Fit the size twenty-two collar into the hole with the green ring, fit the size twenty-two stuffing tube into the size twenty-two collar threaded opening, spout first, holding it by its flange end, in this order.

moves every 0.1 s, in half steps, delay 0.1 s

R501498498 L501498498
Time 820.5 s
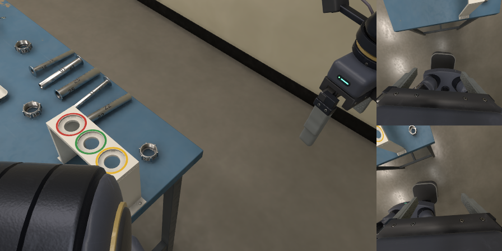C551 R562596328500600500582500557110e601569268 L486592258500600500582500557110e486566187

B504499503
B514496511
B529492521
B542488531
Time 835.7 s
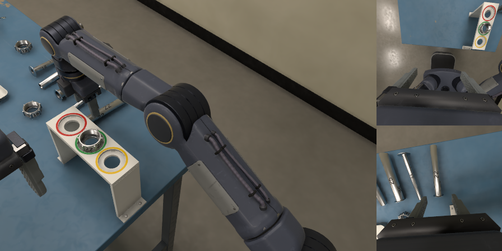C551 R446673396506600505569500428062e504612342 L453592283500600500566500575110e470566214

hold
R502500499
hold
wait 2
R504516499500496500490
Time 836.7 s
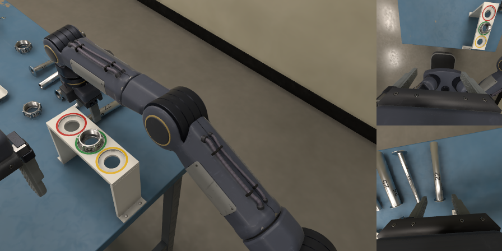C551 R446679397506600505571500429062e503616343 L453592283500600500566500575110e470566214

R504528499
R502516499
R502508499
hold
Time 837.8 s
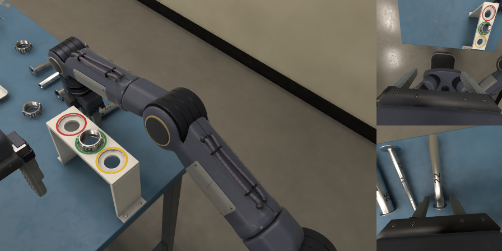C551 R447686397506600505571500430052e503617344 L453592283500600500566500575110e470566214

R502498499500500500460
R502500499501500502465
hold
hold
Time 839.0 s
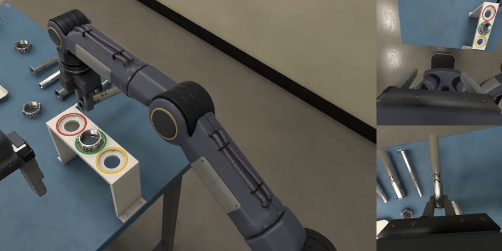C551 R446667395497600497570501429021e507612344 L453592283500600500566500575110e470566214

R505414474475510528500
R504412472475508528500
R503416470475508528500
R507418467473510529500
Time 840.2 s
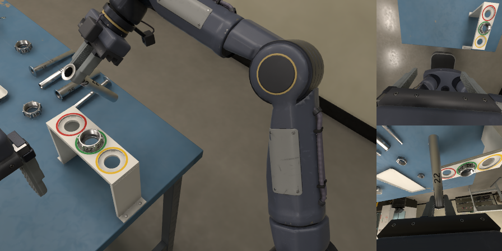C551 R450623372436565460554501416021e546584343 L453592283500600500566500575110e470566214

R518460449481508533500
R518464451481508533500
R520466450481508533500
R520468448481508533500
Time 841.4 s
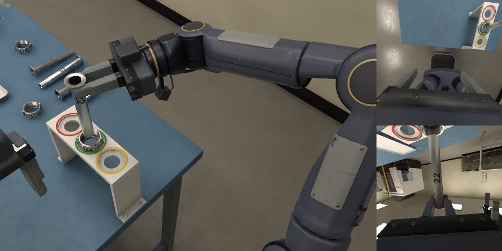C551 R458608351410513458542500409021e570575330 L453592283500600500566500575110e470566214

hold
R501500498
R501510496501500502500
R501522496
R501534498
R501542498
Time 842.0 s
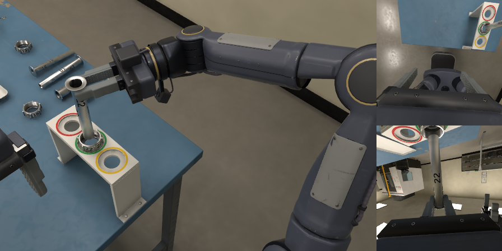C551 R458610351410512458542500409021e570575331 L453592283500600500566500575110e470566214

R501554498
R501564498
R502576499
R501586498
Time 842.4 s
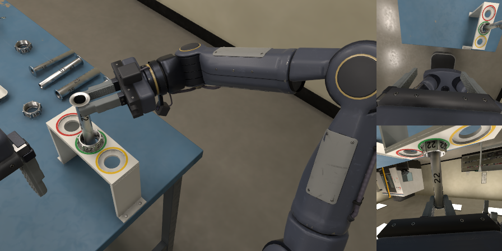C551 R458621350410512458542500409021e568578335 L453592283500600500566500575110e470566214

R501580498
R501562498
R501544498
R501530498
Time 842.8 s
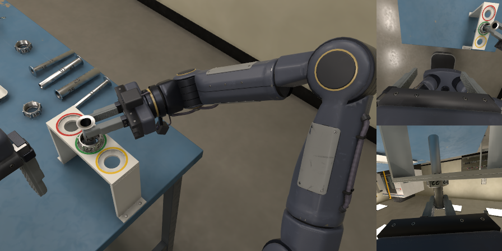C551 R458637351410512458542500409021e565583343 L453592283500600500566500575110e470566214

R501516498
R499506498
hold
hold
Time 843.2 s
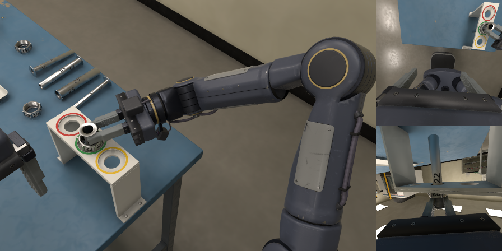C551 R458641351410512458542500409021e565585345 L453592283500600500566500575110e470566214

R501498498
hold
R501498498500500500535
hold
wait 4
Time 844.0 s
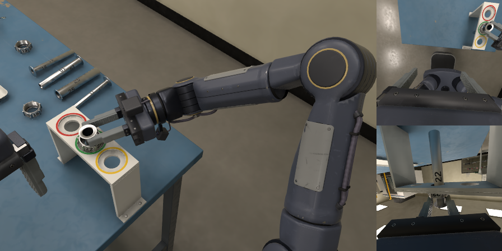C551 R458641351410512458542500409039e565585345 L453592283500600500566500575110e470566214

hold
hold
R504498499
R514490504
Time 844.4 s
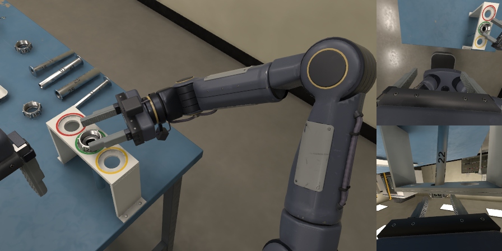C551 R458641351410512458542500409056e565585345 L453592283500600500566500575110e470566214

R528480510
R543470518
R555464523
R560460526
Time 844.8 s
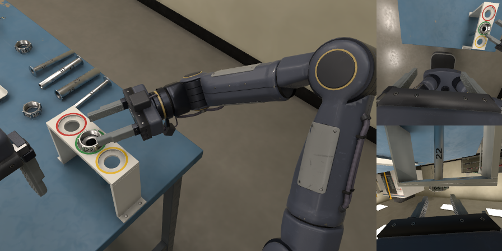C551 R463638353410512459542500409056e567583342 L453592283500600500566500575110e470566214

R558462524
R546468520
R533476513
R521486506
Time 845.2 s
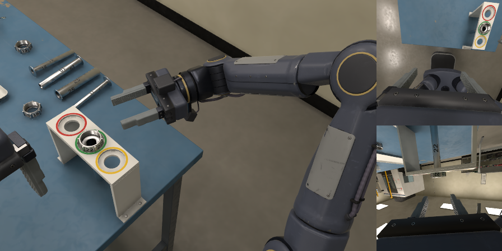C551 R475631358410512459542500409056e572579336 L453592283500600500566500575110e470566214

R509492502
hold
hold
hold
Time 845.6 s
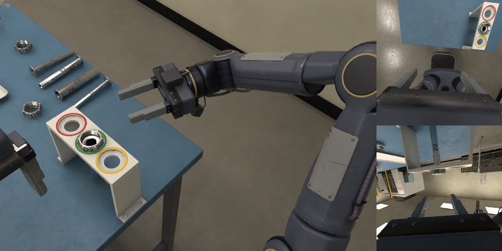C551 R477629359410512458542500409056e573578335 L453592283500600500566500575110e470566214

hold
hold
hold
hold
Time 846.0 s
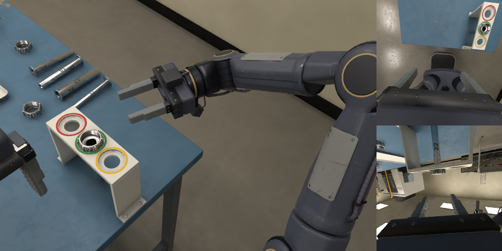C551 R477629359410512458542500409056e573578335 L453592283500600500566500575110e470566214

hold
hold
hold
hold
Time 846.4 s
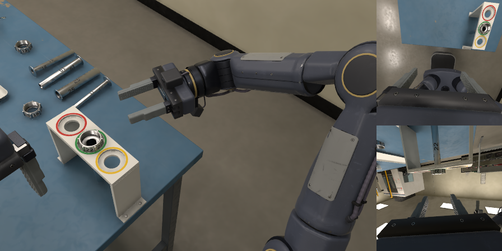C551 R477629359410512458542500409056e573578335 L453592283500600500566500575110e470566214

hold
hold
hold
hold
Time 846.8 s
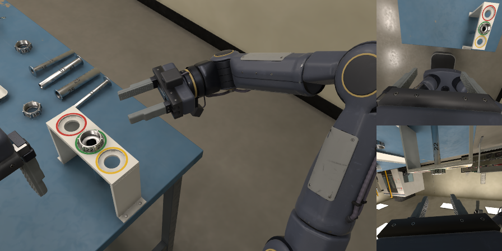C551 R477629359410512458542500409056e573578335 L453592283500600500566500575110e470566214

hold
hold
hold
hold
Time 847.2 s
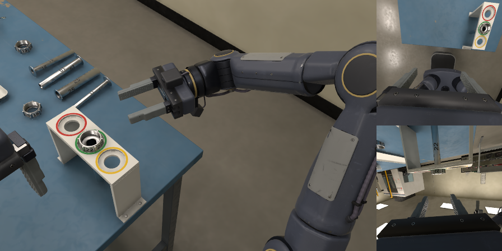C551 R477629359410512458542500409056e573578335 L453592283500600500566500575110e470566214

done
